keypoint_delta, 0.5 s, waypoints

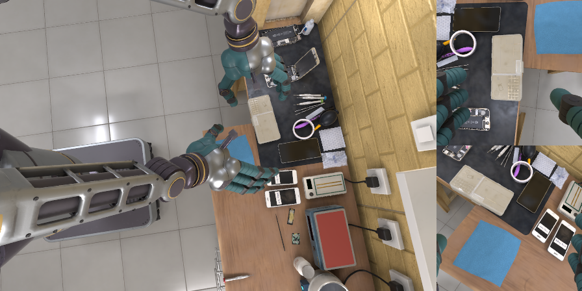R 78 818 80, 56 80 24, 64 -23 -74, 202, tips 0 -119 232, 37 116 235, 0 116 235, -37 116 235. L 134 834 290, 27 91 -30, -95 20 -24, 135, tips 0 83 232, 37 -80 235, 0 -81 235, -37 -81 235. Camera 1007, 0 99 13, 100 0 0

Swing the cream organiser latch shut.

done
